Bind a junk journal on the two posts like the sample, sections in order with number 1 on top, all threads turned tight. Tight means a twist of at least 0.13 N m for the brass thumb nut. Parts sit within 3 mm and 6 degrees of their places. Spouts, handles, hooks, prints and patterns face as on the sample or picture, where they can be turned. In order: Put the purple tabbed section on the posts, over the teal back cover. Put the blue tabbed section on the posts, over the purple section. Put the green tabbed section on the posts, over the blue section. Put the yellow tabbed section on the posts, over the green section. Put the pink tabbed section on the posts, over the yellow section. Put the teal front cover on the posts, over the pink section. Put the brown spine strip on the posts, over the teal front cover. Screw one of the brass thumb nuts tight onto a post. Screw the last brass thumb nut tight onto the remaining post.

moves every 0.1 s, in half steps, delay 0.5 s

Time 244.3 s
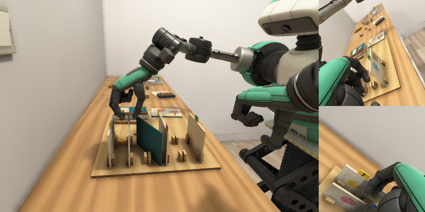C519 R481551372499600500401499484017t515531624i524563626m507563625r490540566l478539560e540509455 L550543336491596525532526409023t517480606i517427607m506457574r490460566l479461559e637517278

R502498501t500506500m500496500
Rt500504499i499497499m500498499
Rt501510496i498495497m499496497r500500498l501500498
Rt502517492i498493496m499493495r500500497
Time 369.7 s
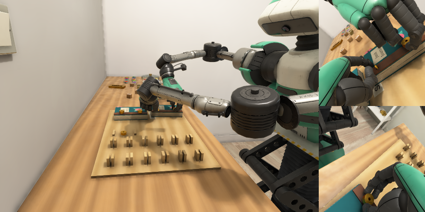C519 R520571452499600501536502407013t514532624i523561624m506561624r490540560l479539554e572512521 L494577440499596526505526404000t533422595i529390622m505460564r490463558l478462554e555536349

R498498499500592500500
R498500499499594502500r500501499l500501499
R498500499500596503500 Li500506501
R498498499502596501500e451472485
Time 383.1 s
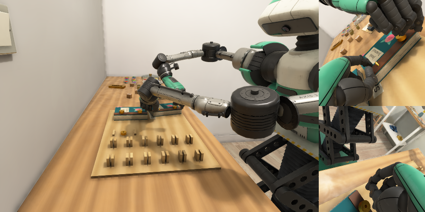C519 R522569458502600496570496428000t520566611i524571626m505539608r490540566l479539559e570512519 L494577441499596527505527404000t533422595i528390621m505460564r490463558l478462554e555536350

Rt499496502i499492499m500507508
Rt495463513i499495499m501526518
R498500503500498500500i500499499m501529516 Li501515504
R496500505t496468508m501522509
R495500504500496500500
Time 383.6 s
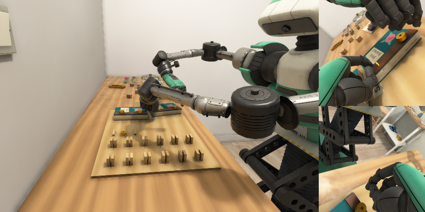C519 R522567457502600496570496428000t520566611i524571626m505538607r490540566l479539559e570511519 L494577441499596527505527404000t533422595i528391621m505460564r490463558l478462554e555536349

R496500502
R498500503
R496500505500498500500
R496500505
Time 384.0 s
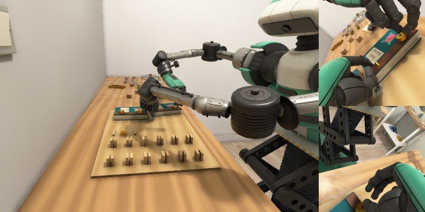C519 R522567458502600496570496429009t517539623i524567625m506560623r490540566l479539559e570511519 L494577441499596527505527404000t533422595i528391621m505460564r490463558l478462554e555536349

R495500504501496498500
Li500514504
R497500500
R499500502502500501500
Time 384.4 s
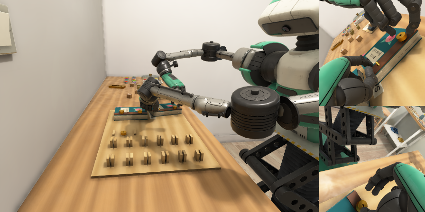C519 R521567459502600496571496430029t515525624i524569625m506569625r490540566l479539559e569511519 L494577441499596527506527404000t533422595i529391621m505460564r490463558l478462554e555536349

hold
hold
R498508503500496500500t500501500m500499500
R495516506502492501500t500503499e492498494
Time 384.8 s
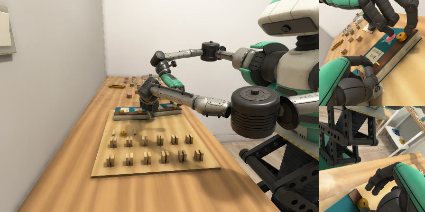C519 R521567459502600497573496432029t515525624i524569625m506569625r490540566l479539559e568511518 L494577441499596527506527404000t533422595i529390621m505460564r490463558l478462554e555536349

R496520505t500510498i499497499m500496498r500500498l500501499e492498494
R499518502500498500500t500501500i499500500m500499500r499500500l500501500e497502498
R500512500t500507499i499497500m500496499r500500499l500500499e498502499
Rt501513496i499494499m500494498r500500497l501500497
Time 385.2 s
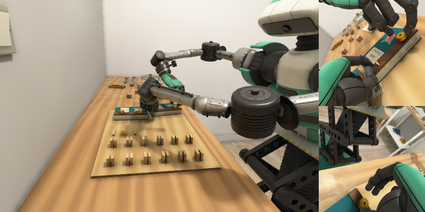C519 R521567459502600497573497432029t515525624i524569625m506569625r490540566l479539559e569511518 L494577441499596527506527404000t533422595i529390621m505460564r490463558l478462554e555536349

Rt500496501i501500501m500501501r500500501l501500501
Rt500492502m500504502l500500502
Rt500490502i501505501m500506502r500500502l500500502 Li499515505
Rt500495500m500503500
